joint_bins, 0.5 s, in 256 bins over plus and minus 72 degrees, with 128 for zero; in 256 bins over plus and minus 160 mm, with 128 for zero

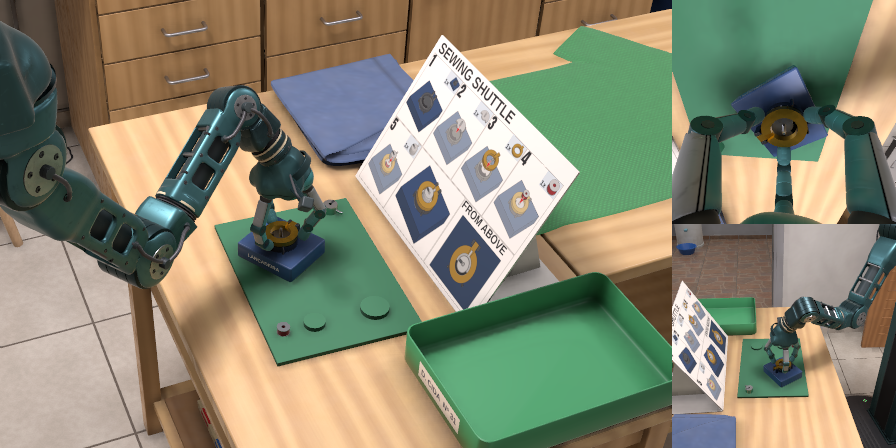R joints -27 29 92 -35 -98 -129, 527 157 61, 0 0 -100, -81 59 0, 55, tips 0 -35 152, 31 18 152, -32 18 152. Torso joints 696. Camera -173 -1049 1220, 43 64 -63, 85 -53 3

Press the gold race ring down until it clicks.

128 130 131 127 124 126 94 128 130 129 127 127 129 129 127 129 128
